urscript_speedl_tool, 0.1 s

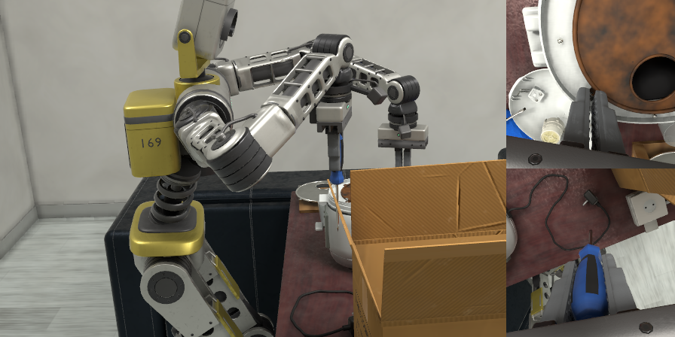R 126 454 1302, 0 100 0, -27 0 -96, 24. L 321 622 1658, 0 100 0, -93 0 36, 5. Base. Camera 817, -2 33 94, 100 7 0

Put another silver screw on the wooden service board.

speedl(in_tool([0.000, 0.000, 0.000, 0.00, 0.00, 0.00]), a=5) # right
rq_move(255) # right
speedl(in_tool([-0.011, 0.009, -0.035, 0.00, 0.00, 0.00]), a=5) # left
rq_move(242) # left
set_base([0.000, 0.000, 0.00])
